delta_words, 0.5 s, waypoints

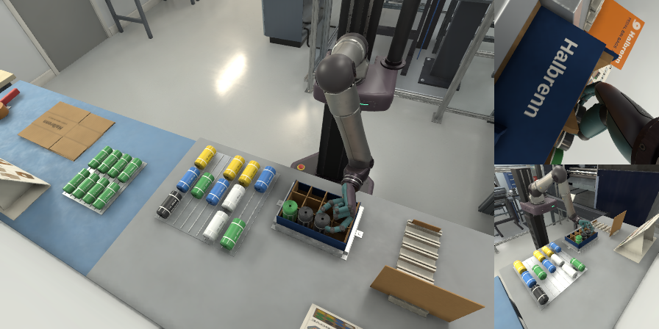R 150 870 449, -91 22 -36, 37 0 -93, 41, tips 15 20 124, 23 75 125, 6 76 125, -10 43 56, -22 42 51. Base. Camera 955, -8 78 62, 99 11 0

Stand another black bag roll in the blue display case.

R right 0 tipaway 0 open 10t500493500i500506500m500506500r500499501l500500500 B500500500
